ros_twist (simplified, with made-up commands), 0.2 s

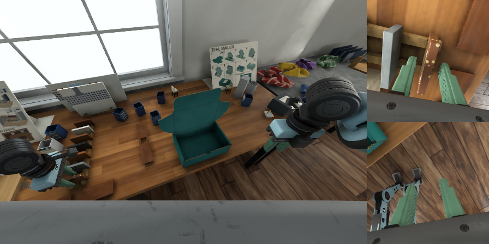R 365 -307 987, -1 -1 -100, 0 -100 1, 34. L 301 440 850, -1 0 -100, -93 -36 1, 34. Base. Head 0 50. Camera 165 0 1360, 64 0 -77, 0 -100 0

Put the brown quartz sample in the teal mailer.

right_twist: {linear: {x: 0.000, y: 0.000, z: 0.000}, angular: {x: 0.00, y: 0.00, z: 0.00}}
right_gripper: {position: 0.034}
left_twist: {linear: {x: 0.001, y: 0.000, z: -0.002}, angular: {x: 0.00, y: 0.00, z: 0.00}}
left_gripper: {position: 0.000}
cmd_vel: {linear: {x: 0.000, y: 0.000}, angular: {z: 0.00}}
head: {pan: 0.00, tilt: 0.00}
